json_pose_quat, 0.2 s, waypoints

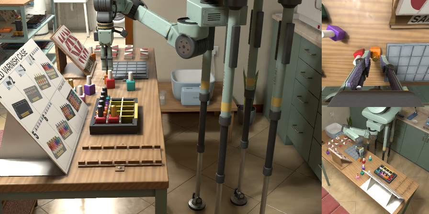R 598 55 82, -1 0 -100, -20 -98 1, 27. Base. Camera 737 1594 562, -21 -89 -40, -97 23 1
{"arm": {"position": [0.598, 0.055, 0.082], "rotation": [0.002, 0.995, -0.099, -0.003], "gripper": 0.027}, "base": [0.000, 0.000, 0.000]}

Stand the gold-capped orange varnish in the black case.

{"arm": {"position": [0.598, 0.055, 0.069], "rotation": [0.001, 0.995, -0.099, -0.003]}}
